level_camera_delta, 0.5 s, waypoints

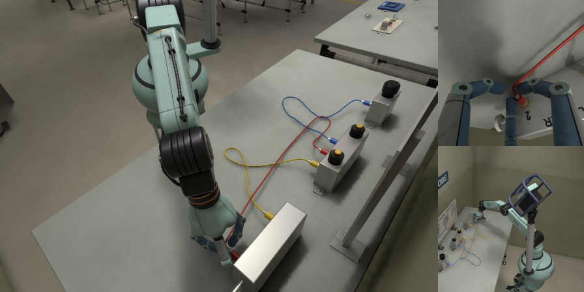R -21 541 228, 20 94 -26, 93 -27 -25, 22, tips 0 -19 133, 17 10 133, -16 9 133. Camera 1430, -5 71 71, 100 6 0

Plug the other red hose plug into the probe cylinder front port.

R489482511500500500508t500497500i503502499m496503500
